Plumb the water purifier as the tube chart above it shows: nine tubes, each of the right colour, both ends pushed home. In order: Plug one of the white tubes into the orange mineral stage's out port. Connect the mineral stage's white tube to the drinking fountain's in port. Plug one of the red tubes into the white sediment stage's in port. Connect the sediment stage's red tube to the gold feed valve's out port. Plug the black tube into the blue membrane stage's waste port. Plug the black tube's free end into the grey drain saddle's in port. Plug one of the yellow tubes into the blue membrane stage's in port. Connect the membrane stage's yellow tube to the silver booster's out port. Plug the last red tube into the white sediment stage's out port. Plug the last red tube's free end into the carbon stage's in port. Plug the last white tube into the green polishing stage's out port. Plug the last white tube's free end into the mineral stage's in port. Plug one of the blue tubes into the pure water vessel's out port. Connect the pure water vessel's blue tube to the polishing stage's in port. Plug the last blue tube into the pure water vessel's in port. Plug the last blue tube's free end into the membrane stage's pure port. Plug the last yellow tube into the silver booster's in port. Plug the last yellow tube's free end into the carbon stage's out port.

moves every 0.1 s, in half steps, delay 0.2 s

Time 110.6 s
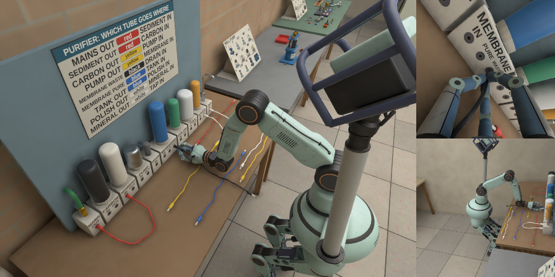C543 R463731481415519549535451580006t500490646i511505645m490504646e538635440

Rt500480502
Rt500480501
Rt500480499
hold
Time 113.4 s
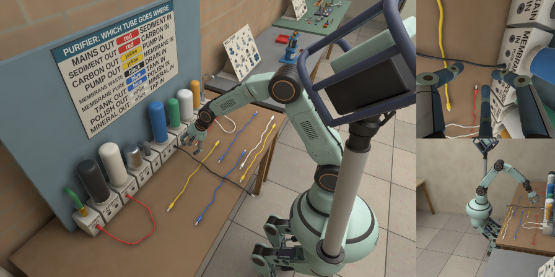C543 R475716475465592517442464573047t500448646i519510647m482510646e560605430

R483520511494470468500
R483526509494472472500
R486534505493478478500
R492544504495484486500
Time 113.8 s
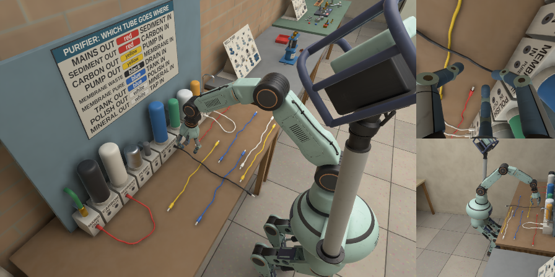C543 R471721477488599506419486556047t500448646i519510647m482510646e548619436

R498552502498492494500
R500544502
R500530500
R500516500
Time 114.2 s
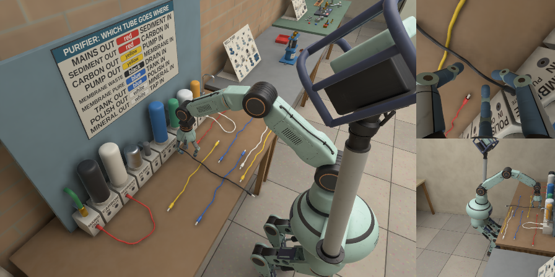C543 R471731477494600503414493550047t500448646i519510647m482510646e542628439

hold
hold
hold
Ri492496500m508495500
hold
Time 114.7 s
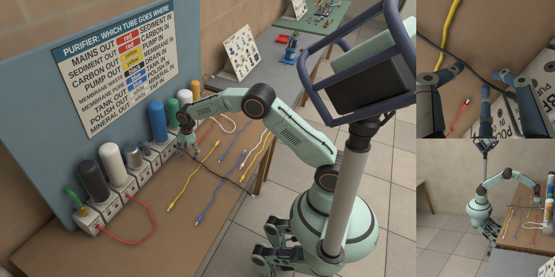C543 R471733477494600503414493550047t500448646i519510647m482510646e542628439

Ri491495500m509495500
Ri492495498m507496498
Rm505497499
hold
